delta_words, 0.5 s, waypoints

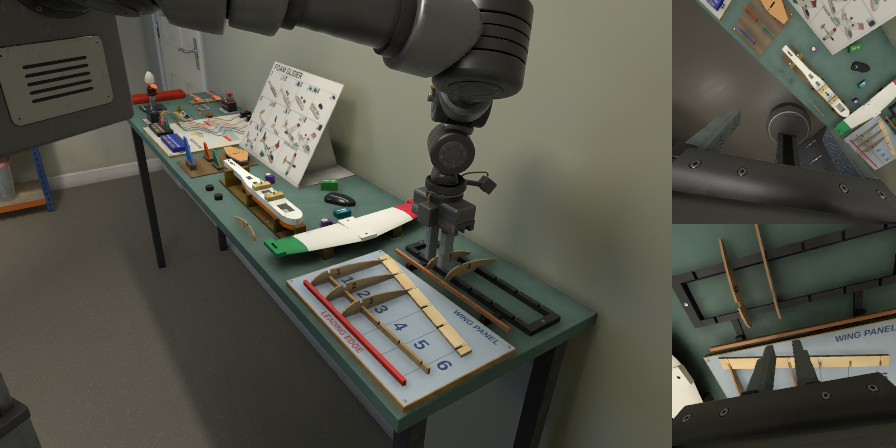R 186 476 783, -1 100 -1, 53 0 -85, 24. L -341 95 1203, 0 100 0, 88 0 -47, 110. Base. Camera 548, 0 46 89, 100 0 0

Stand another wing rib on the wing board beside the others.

R right 76 down 9 away 46 tipaway 0 L right 0 B500500500
